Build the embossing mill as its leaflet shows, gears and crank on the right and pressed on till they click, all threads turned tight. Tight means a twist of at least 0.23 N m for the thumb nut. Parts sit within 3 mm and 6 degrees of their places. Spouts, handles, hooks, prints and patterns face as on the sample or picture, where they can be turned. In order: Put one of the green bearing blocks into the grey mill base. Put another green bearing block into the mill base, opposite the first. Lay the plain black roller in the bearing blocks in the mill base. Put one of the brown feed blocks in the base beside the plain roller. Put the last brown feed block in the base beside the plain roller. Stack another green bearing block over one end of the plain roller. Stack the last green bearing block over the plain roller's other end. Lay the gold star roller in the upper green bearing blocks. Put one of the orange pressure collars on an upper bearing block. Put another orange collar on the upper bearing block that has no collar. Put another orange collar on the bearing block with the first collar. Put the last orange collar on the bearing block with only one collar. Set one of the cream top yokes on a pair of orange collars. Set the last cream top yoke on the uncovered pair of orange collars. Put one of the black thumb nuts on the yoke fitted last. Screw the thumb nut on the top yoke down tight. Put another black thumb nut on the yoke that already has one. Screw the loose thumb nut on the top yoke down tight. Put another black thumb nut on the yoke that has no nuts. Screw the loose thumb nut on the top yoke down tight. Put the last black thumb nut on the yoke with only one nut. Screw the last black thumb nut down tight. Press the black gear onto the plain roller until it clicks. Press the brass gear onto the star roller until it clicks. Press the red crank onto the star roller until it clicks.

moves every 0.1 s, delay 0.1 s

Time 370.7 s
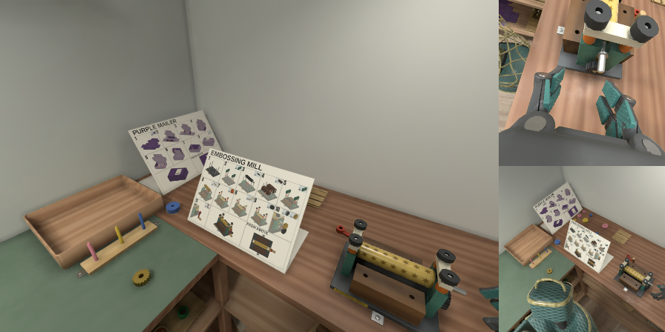C528 R632621313455582536564502576067e677584174

R455466491489512509500
R451472495488513509500
R448478498488513509500
R446484500488512509500e504494528
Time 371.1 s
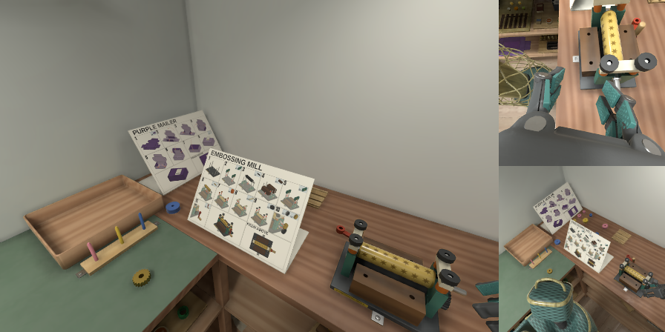C528 R614606308451581532576522561067e678578177

R444489502488512509500
R443493505488512509500
R443496507487512508500
R444499507487512508500
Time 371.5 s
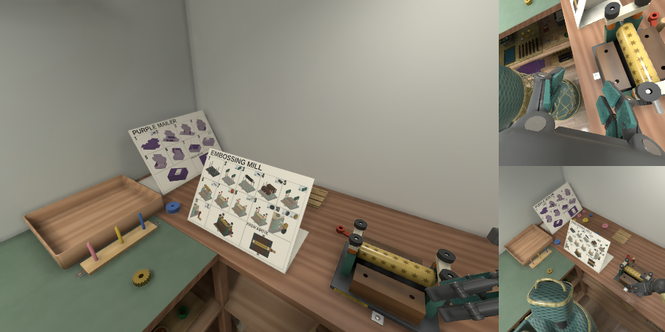C528 R591601309447580527582541540067e680575190

R443502508487512508500e500492547
R444504509487512508500e497493551
R445506511487512508500e495491552
R445507512487512507500e492491555
